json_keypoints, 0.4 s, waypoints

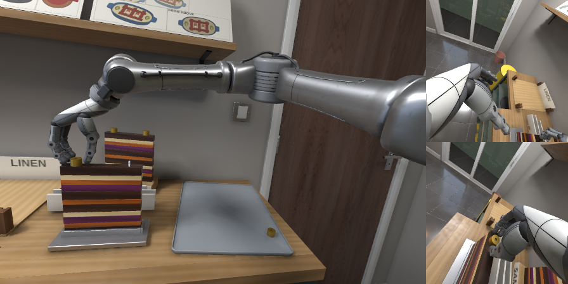R 741 -27 217, 0 -1 -100, 67 75 -1, 31, tips 15 27 134, 25 74 135, 6 75 135, -11 75 132. L 574 229 371, 64 -49 -59, -36 -87 33, 104, tips 9 10 133, 25 -112 135, 7 -113 135, -11 -113 131. Base. Camera 195 89 386, 66 -72 -21, -72 -69 9
{"right": {"points": [741.3, -25.4, 337.3, 723.7, -46.2, 217.6, 757.9, -7.8, 217.0], "thumb": [14.7, 26.7, 133.6], "index": [24.7, 74.0, 135.1], "middle": [6.4, 74.5, 134.8], "ring": [-11.4, 74.7, 131.6]}, "left": {"points": [497.1, 288.0, 441.2, 552.1, 175.2, 391.4, 596.5, 283.0, 350.1], "thumb": [8.8, 9.9, 133.1], "index": [24.9, -112.5, 134.8], "middle": [6.5, -112.5, 135.3], "ring": [-11.4, -113.3, 131.3]}, "base": [0.0, 0.0, 0.000]}

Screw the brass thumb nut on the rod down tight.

{"right": {"points": [743.8, -27.0, 338.2, 743.6, -46.5, 218.2, 742.3, -7.7, 218.2], "thumb": [15.7, 35.0, 133.6], "index": [24.7, 69.0, 135.1], "middle": [6.4, 66.3, 134.8], "ring": [-11.4, 68.7, 131.6]}, "left": {"points": [497.6, 287.9, 440.9, 552.7, 175.2, 391.0, 597.2, 283.0, 349.8]}}
